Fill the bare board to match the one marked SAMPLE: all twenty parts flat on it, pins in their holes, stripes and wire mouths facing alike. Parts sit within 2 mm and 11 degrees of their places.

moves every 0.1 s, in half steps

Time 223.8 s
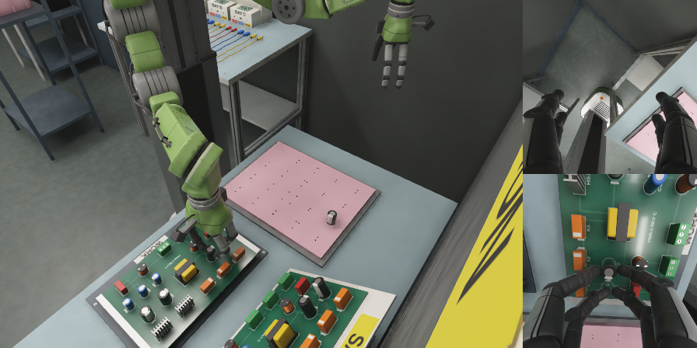C545 R468660357500600500418500557025t518479646i518519646m482511646r482492646e435605426 L581621470500600500495500400126t518574647i518426647m482426647r482574647e518586505

Rt500493501i500505501m500512501r500485501
Rt500497501i500502501m500509501
R499496501t500502501r500493501
R500484503t500504500m500502500r500497500
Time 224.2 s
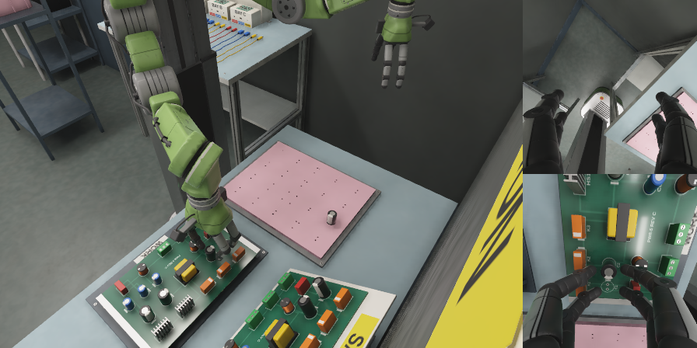C545 R468659357500600500418500557032t518475647i518523647m482522647r482479647e435605426 L581621470500600500495500400126t518574647i518426647m482426647r482574647e518586505

R506470503
R529468511t500502500
R556474522r500499500
R578484528500502500500
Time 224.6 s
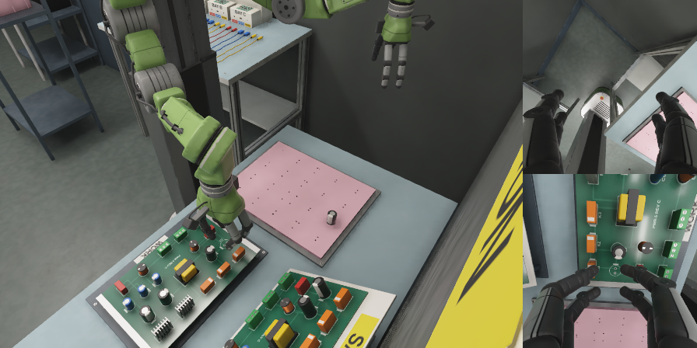C545 R477653360500600499418500557030t518477646i518523647m482522647r482478647e437604426 L581621470500600500495500400126t518574647i518426647m482426647r482574647e518586505

R594492533500504500500
R599498536501504499500
R598498534501504499500
R598498534
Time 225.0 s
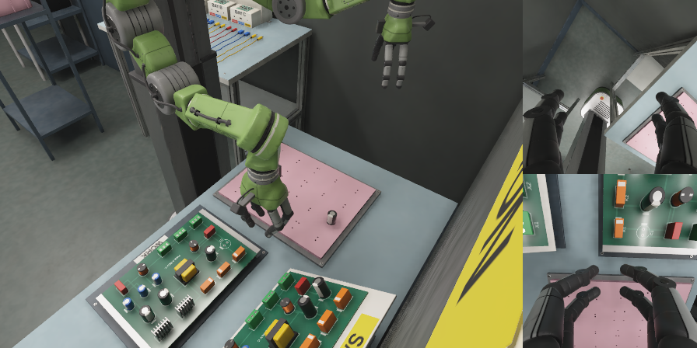C545 R498653367499600500419499559029t518477646i518523647m482522647r482477647e446603424 L581621470500600500495500400126t518574647i518426647m482426647r482574647e518586505

R598498534499504499500
R598498534500504497500
R598498534500504497500
R598498534500504497500
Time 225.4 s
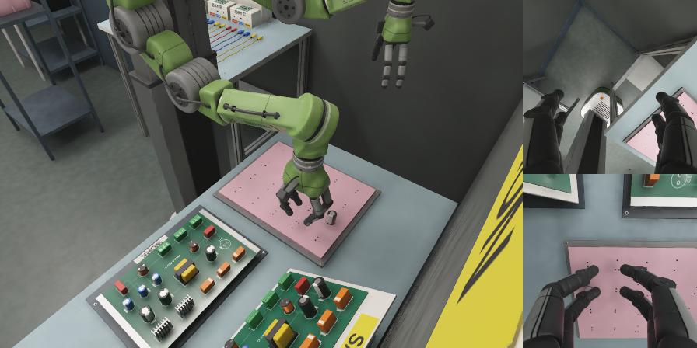C545 R520653374499600500421499561029t518477646i518523647m482522647r482477647e458600421 L581621470500600500495500400126t518574647i518426647m482426647r482574647e518586505

R594498533500504497500
R581498528
R566500523499502499500
R539508515
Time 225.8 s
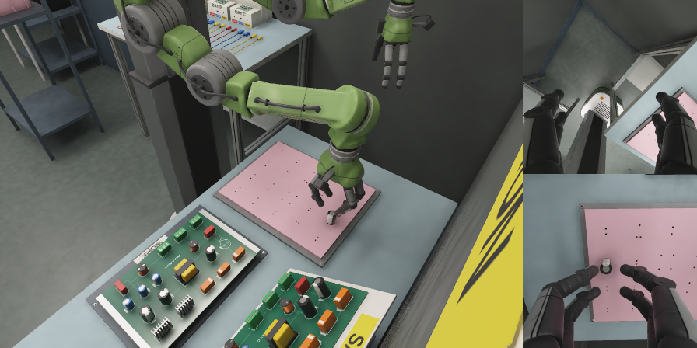C545 R537654380499600500422499563029t518477646i518523647m482522647r482477647e470594420 L581621471500600500495500400126t518574647i518426647m482426647r482574647e518586505

R517514506
R503510503
hold
hold
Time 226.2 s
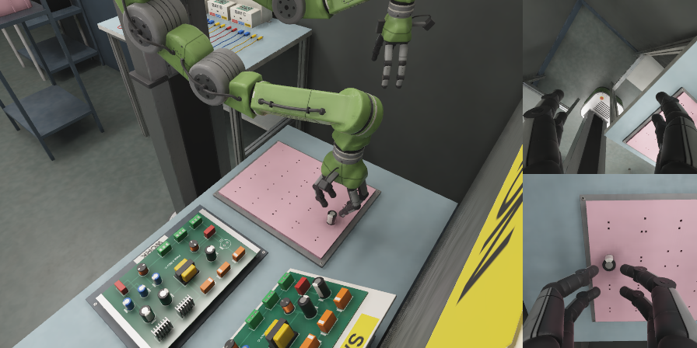C545 R538656381500600500422500563029t518477646i518523647m482522647r482477647e472594420 L581621471500600500495500400126t518574647i518426647m482426647r482574647e518586505

hold
R499512499
R497522497
R496524498
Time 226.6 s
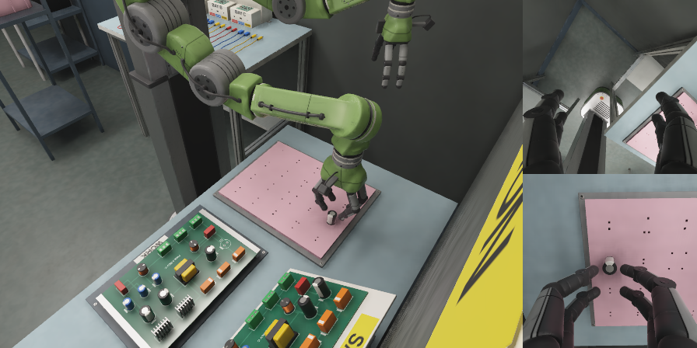C545 R538659380500600500422500563029t518477646i518523647m482522647r482477647e472594420 L581621471500600500495500400126t518574647i518426647m482426647r482574647e518586505

R496518498
R497510500
hold
hold
hold
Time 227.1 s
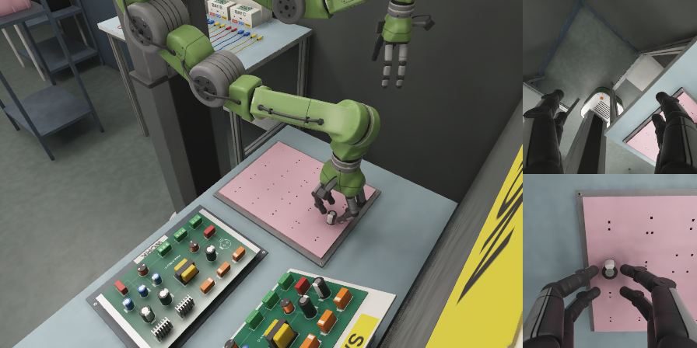C545 R538661380500600500422500563029t518477646i518523647m482522647r482477647e472595420 L581621471500600500495500400126t518574647i518426647m482426647r482574647e518586505

Rt500505500i500494500m500495500r500506500
hold
Rt500505500i500494500
Rt500505500i500494499m500495500r500506499
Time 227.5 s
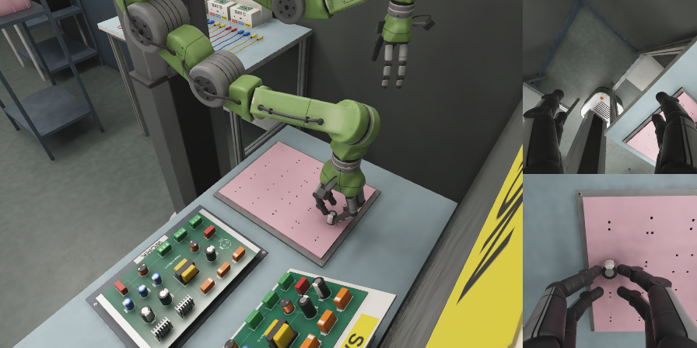C545 R538661380500600500422500563020t518482647i518518647m482518646r482483647e472595420 L581621471500600500495500400126t518574647i518426647m482426647r482574647e518586505

Rt500500501i500498499m500495500r500506500
Rt500499500m500495500
Rm500495500r500505500
Rm500495500r500505500
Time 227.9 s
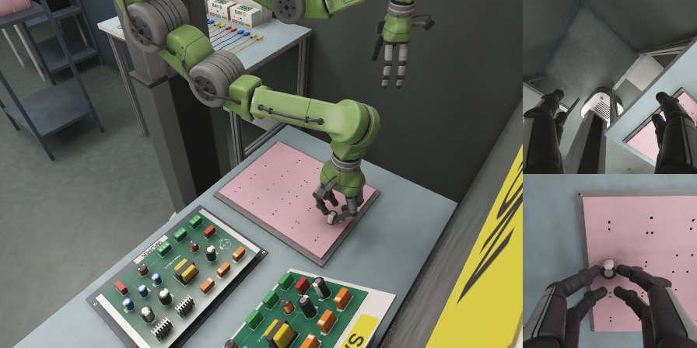C545 R538661380500600500422500563020t518481647i518517647m482512647r482489647e472595420 L581621471500600500495500400126t518574647i518426647m482426647r482574647e518586505

Rm500495500r500506500
Rm500495500r500505500
Rm500495500r500505500
Rt500502499m500499499r500502499
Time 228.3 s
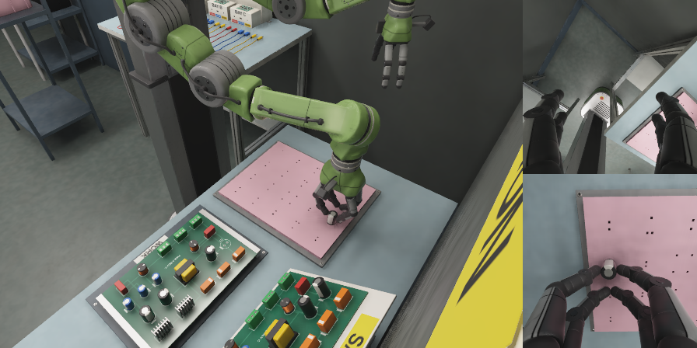C545 R538661380500600500422500563020t518481647i518517647m482508647r482494647e472595420 L581621471500600500495500400126t518574647i518426647m482426647r482574647e518586505

Rt500514494i500481492m500483490r500518490
Rt500518493i500475489m500477487r500523486
Rm500478488
Rr500522487
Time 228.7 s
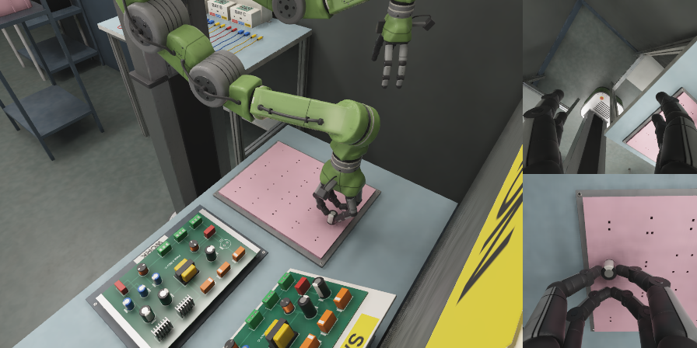C545 R538661380500600500422500563016t518483646i518515646m482506645r482496646e472595420 L581621471500600500495500400126t518574647i518426647m482426647r482574647e518586505

Rt500517493i500476489m500478488r500523487
Ri500475488m500477487r500524486
Rt500518492i500474487m500476486r500524485
Ri500473486m500475485r500525484
R497488500t500520491i500471485m500474484r500527483
R499472501m500473484
R489456500t500521490i500470484m500472483r500528482
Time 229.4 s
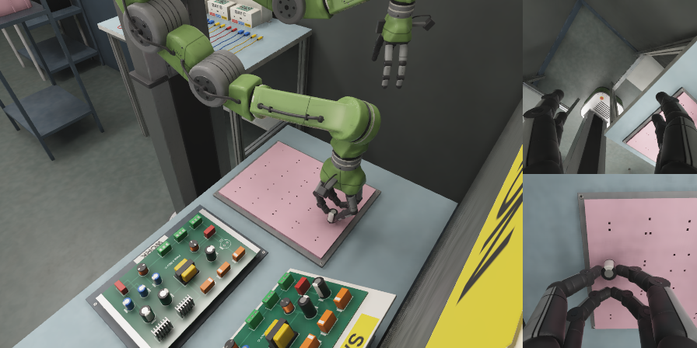C545 R538659380500600500422500563015t518484646i518515646m482506645r482496645e471595420 L581621470500600500495500400126t518574647i518426647m482426647r482574647e518586505

R473446495i500469483m500471482r500529481
R449450490t500523489i500467481m500469480r500531479
R423466482t500526486i500463477m500466475r500535474
R405482477t500529484i500459473m500462471r500538470
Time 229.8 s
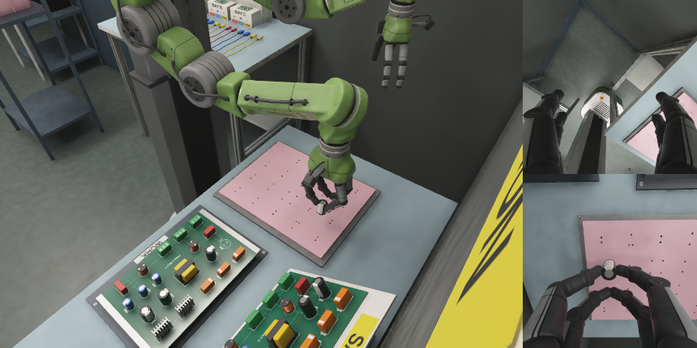C545 R529649378501600499422501563015t518484646i518515646m482505645r482496645e464597421 L581621471500600500495500400126t518574647i518426647m482426647r482574647e518586505

R397492476t500532481i500456469m500459467r500541465
R397498476
R397502476
R400502476
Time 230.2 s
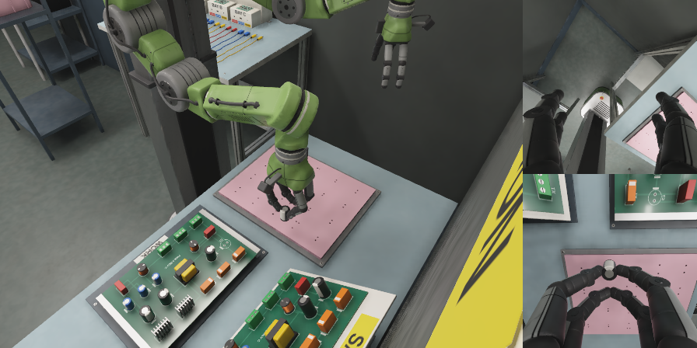C545 R507648372501600499422501563014t518485645i518515646m482505645r482496645e451601424 L581621470500600500495500400126t518574647i518426647m482426647r482574647e518586505

R397500476
R397502476
R399508477
R412518479
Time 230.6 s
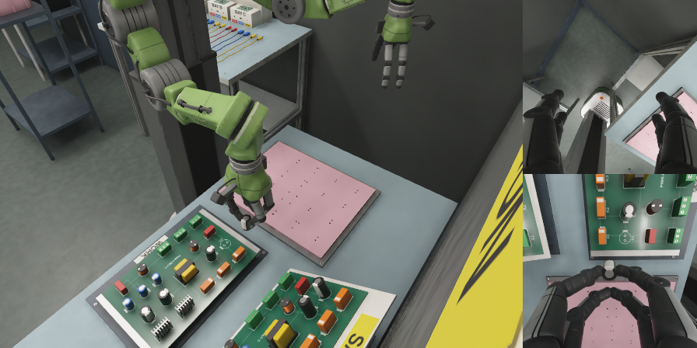C545 R486649367501600500422501563014t518485645i518515646m482505645r482496645e440603428 L581621470500600500495500400126t518574647i518426647m482426647r482574647e518586505

R431530485
R456538492
R480536497
R494524500
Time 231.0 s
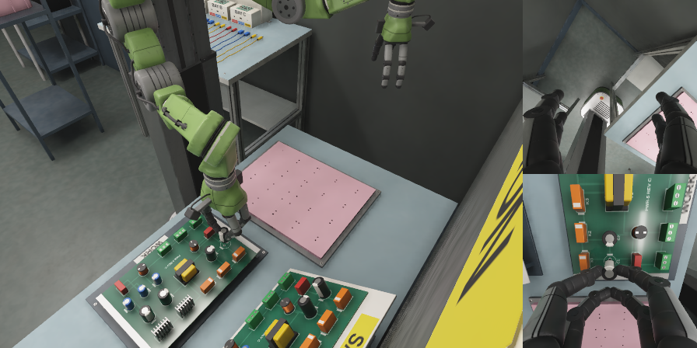C545 R476656364500600500422500563014t518485645i518515646m482505645r482496645e436605430 L581621470500600500495500400126t518574647i518426647m482426647r482574647e518586505

R500510503
hold
hold
hold
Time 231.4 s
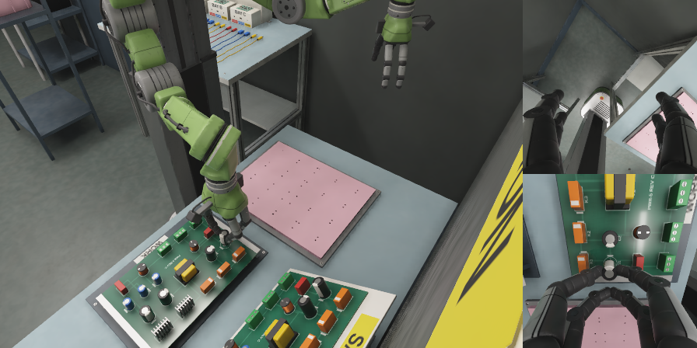C545 R476657364500600500422500563014t518485645i518515646m482505645r482496645e436606430 L581621470500600500495500400126t518574647i518426647m482426647r482574647e518586505

hold
R497500500
R497502500
R496504501500502500500
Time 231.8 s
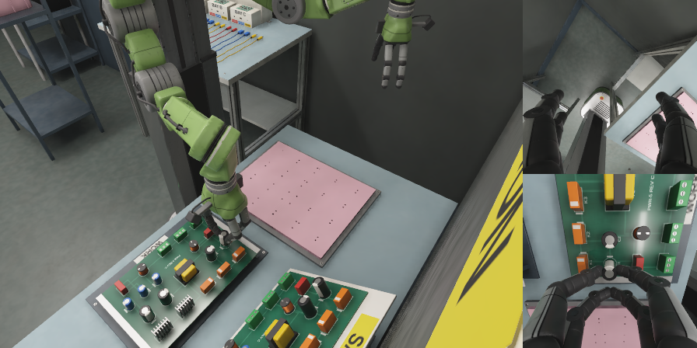C545 R476658364500600500422500563014t518485645i518515646m482505645r482496645e436606430 L581621470500600500495500400126t518574647i518426647m482426647r482574647e518586505

R497506503
R499508501
R499508501
R499508501
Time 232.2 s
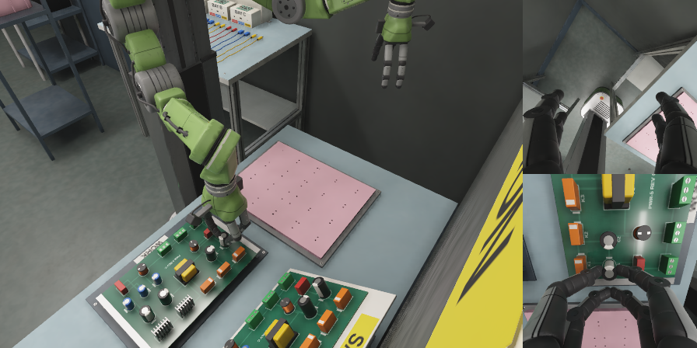C545 R475660364500600500423500564014t518485645i518515646m482505645r482496645e436606430 L581621470500600500495500400126t518574647i518426647m482426647r482574647e518586505

Rt500530482i500455468
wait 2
Rt500516493i500474488m500477487r500524486
Rt500500501i500499500m500499500r500501500
Rt500499500i500501500m500501500r500499500
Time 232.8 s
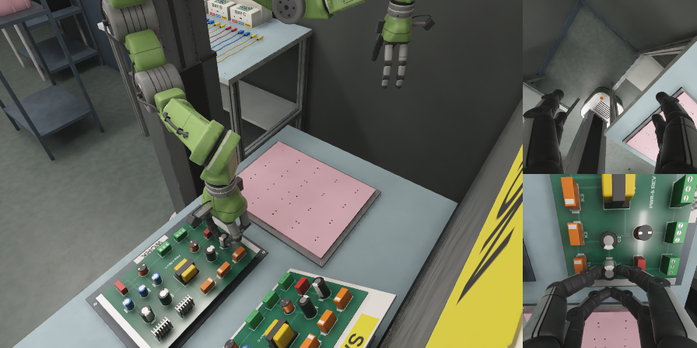C545 R475660364500600500423500564016t518484646i518515646m482506645r482495646e436606430 L581621470500600500495500400126t518574647i518426647m482426647r482574647e518586505

R499500501t500499500i500501500m500501500r500499500
Rt500499499i500501499m500501499r500499499
Rt500498499i500502499m500502499r500498499
Rt500493500i500506500m500510500r500490500
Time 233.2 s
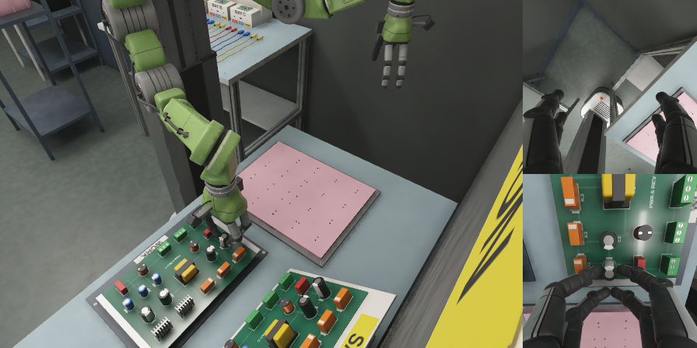C545 R475660364500600500423500564021t518481645i518518646m482508645r482493646e436606430 L581621470500600500495500400126t518574647i518426647m482426647r482574647e518586505

Rt500493501i500507501m500513501r500486501
Rt500495501i500504501r500487501
Rt500500501i500500501m500507501
R499488501t500503500i500499500
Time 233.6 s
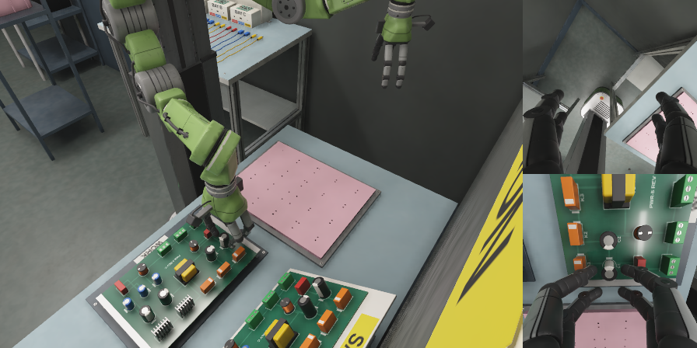C545 R475660364500600500423500564032t518475646i518523647m482520646r482480646e436606430 L581621470500600500495500400126t518574647i518426647m482426647r482574647e518586505

R499468501t500503500
R499452501
R499446501m500501500
R499458501
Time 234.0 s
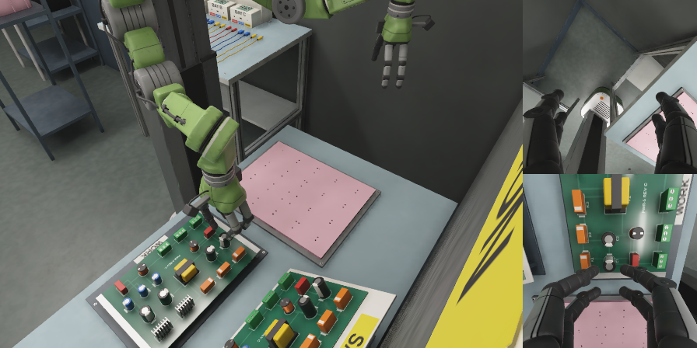C545 R475651364500600499423500564028t518478646i518522646m482522646r482478646e436604430 L581621470500600500495500400126t518574647i518426647m482426647r482574647e518586505

R499480501
hold
hold
hold
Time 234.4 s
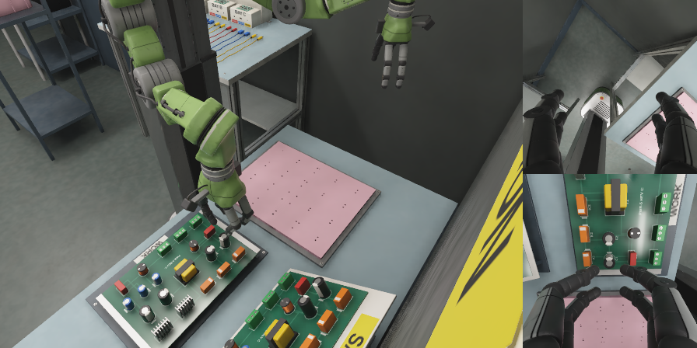C545 R475649364500600500423500564028t518478646i518522646m482522646r482478646e436603429 L581621470500600500495500400126t518574647i518426647m482426647r482574647e518586505

R497482500t500494500i500506500m500506500r500494500
R492466497t500488500i500511500m500512500r500488500
R478452488t500484500i500516500m500516500r500483500
R460444475t500482500i500518500m500518500r500481500
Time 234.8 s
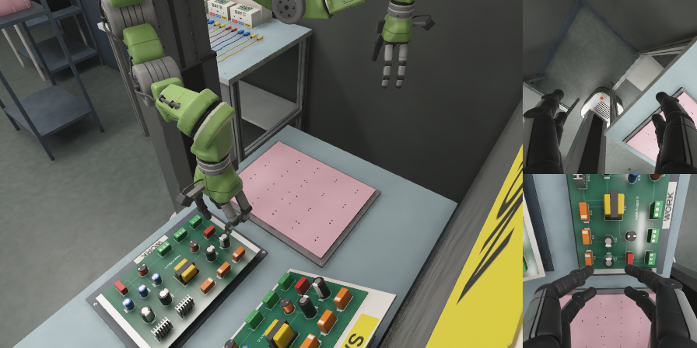C545 R473643363500600499423500564048t518467646i518531647m482532647r482469647e436600428 L581621470500600500495500400126t518574647i518426647m482426647r482574647e518586505

R442450461t500482500i500519500m500519500r500481500
R432464454t500482500i500519500m500519500r500481500
R433478455t500482500i500519500m500519500r500481500
R440486460500500500500t500482500i500519500m500519500r500481500
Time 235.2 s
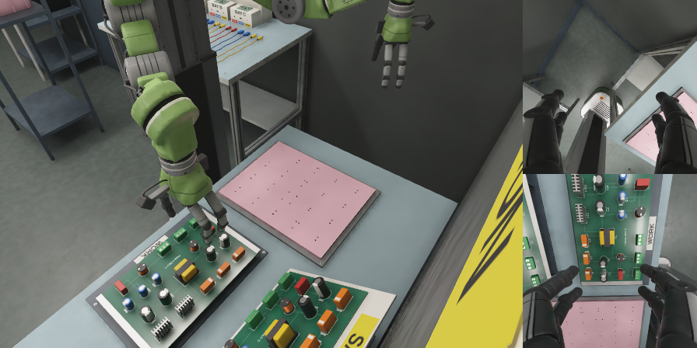C545 R460635354500600500423500564093t518445647i518554647m482554647r482446647e434595423 L581621470500600500495500400126t518574647i518426647m482426647r482574647e518586505

R450494467t500483500i500519500m500519500r500481500
R458496473t500486500i500514500m500514500r500486500
R471496481t500493500
R479498487i500502500m500502500r500498500
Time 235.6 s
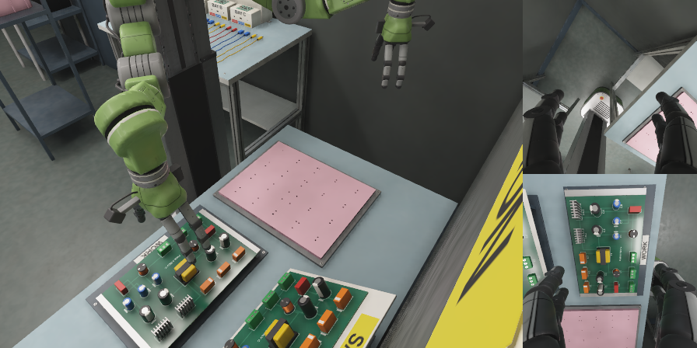C545 R451634347500600500423500564126t518426647i518574647m482574647r482426647e433593419 L581621470500600500495500400126t518574647i518426647m482426647r482574647e518586505

R489500494
hold
hold
R498498504
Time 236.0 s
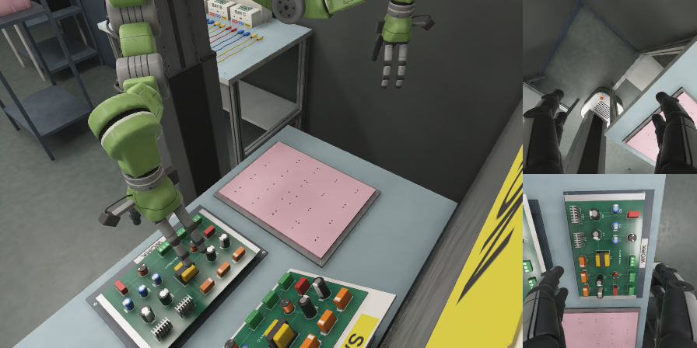C545 R450634346500600500423500564126t518426647i518574647m482574647r482426647e432593418 L581621470500600500495500400126t518574647i518426647m482426647r482574647e518586505

hold
R499498501
hold
hold
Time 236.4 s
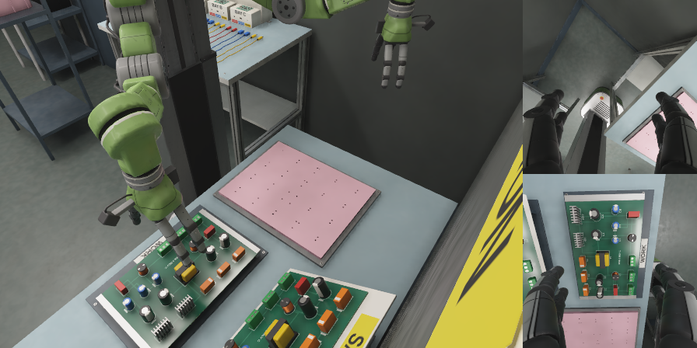C545 R450634346500600500423500564126t518426647i518574647m482574647r482426647e432593418 L581621470500600500495500400126t518574647i518426647m482426647r482574647e518586505

hold
hold
hold
hold
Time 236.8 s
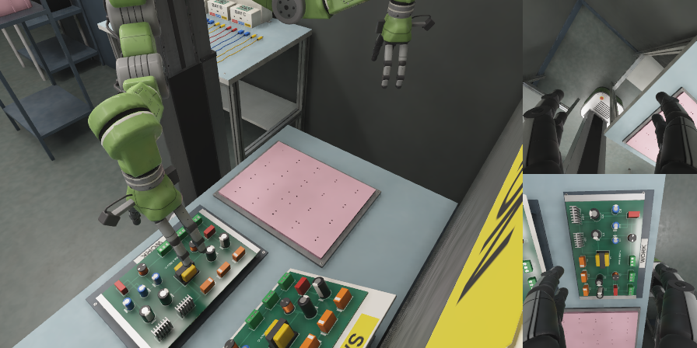C545 R450634346500600500423500564126t518426647i518574647m482574647r482426647e432593418 L581621470500600500495500400126t518574647i518426647m482426647r482574647e518586505

done
